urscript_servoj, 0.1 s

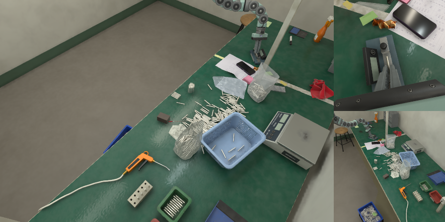R joints -38 15 9 12 -10 -29 -107, 728 147 43, 28 -30 -91, -74 -68 0, 7. Torso joints 353. Base. Camera 1099 -1414 1136, -39 45 -81, 75 66 0
servoj([-0.6709, 0.2609, 0.1593, 0.2136, -0.1829, -0.5117, -1.8626])
rq_move(240)
set_torso([0.353])
set_base([0.000, 0.000, 0.0000])

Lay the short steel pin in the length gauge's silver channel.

rq_move(214)
